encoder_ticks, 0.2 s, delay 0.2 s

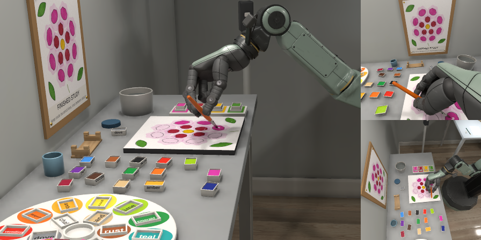R joints -14 13 121 10 -86 45, 616 218 88, 10 60 -79, 97 -24 -5, 6, tips 20 42 149, 31 66 150, 8 69 150, -14 52 68. Torso joints 532. Camera 356 1390 425, 25 -93 -29, -97 -24 -5
1893,2190,3423,2159,1071,2559,6,20,42,149,31,66,150,8,69,150,-14,52,68,532

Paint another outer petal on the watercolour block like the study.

1896,2181,3433,2162,1070,2557,0,24,61,143,28,53,145,8,63,147,-13,52,68,532
